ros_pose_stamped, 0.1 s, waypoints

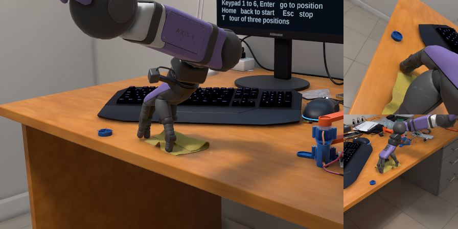R 451 164 14, -13 3 -99, 22 98 0, 93, tips 15 -8 121, 24 100 120, 6 101 123, -9 32 78, -18 32 69. Camera -297 -702 368, 65 71 -26, 73 -68 -3
pose: {position: {x: 0.4514, y: 0.1640, z: 0.0143}, orientation: {x: -0.110, y: -0.992, z: -0.010, w: 0.067}}
gripper: {position: 0.0931}
thumb: {thumb_x: 0.0150, thumb_y: -0.0081, thumb_z: 0.1214}
index: {index_x: 0.0236, index_y: 0.0997, index_z: 0.1204}
middle: {middle_x: 0.0062, middle_y: 0.1014, middle_z: 0.1227}
ring: {ring_x: -0.0091, ring_y: 0.0315, ring_z: 0.0778}
little: {little_x: -0.0179, little_y: 0.0325, little_z: 0.0691}

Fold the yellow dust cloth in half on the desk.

pose: {position: {x: 0.4518, y: 0.1647, z: 0.0134}, orientation: {x: -0.110, y: -0.992, z: -0.012, w: 0.068}}
thumb: {thumb_x: 0.0144, thumb_y: -0.0110, thumb_z: 0.1207}
index: {index_x: 0.0236, index_y: 0.0995, index_z: 0.1206}
middle: {middle_x: 0.0058, middle_y: 0.1031, middle_z: 0.1226}
ring: {ring_x: -0.0089, ring_y: 0.0308, ring_z: 0.0782}
little: {little_x: -0.0176, little_y: 0.0329, little_z: 0.0705}
